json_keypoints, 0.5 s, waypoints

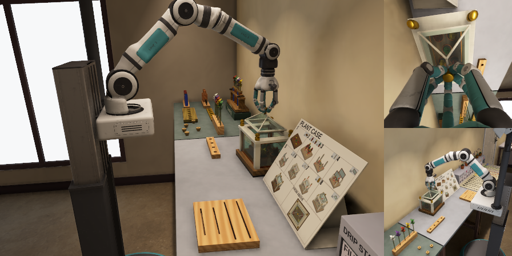R 674 79 1087, -3 1 -100, -48 88 2, 17, tips 0 -16 146, 16 -5 147, 10 14 146, -9 13 146, -15 -5 146. Base. Camera 159 -1136 1430, 14 94 -31, 99 -16 -5
{"arm": {"points": [676.9, 77.0, 1206.9, 682.5, 62.4, 1086.5, 664.9, 94.8, 1087.4], "thumb": [0.0, -16.2, 145.8], "index": [16.1, -5.1, 146.7], "middle": [10.0, 13.6, 146.4], "ring": [-9.2, 13.2, 146.4], "little": [-14.9, -4.7, 146.3]}, "base": [0.0, 0.0, 0.000]}

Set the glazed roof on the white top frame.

{"arm": {"points": [683.2, 71.7, 1188.1, 685.8, 59.0, 1067.6, 669.6, 89.4, 1068.9], "thumb": [0.0, 7.7, 129.9], "index": [-18.7, 5.9, 118.8], "middle": [-11.0, -15.1, 119.5], "ring": [11.6, -15.6, 118.6], "little": [17.9, 6.1, 119.5]}}
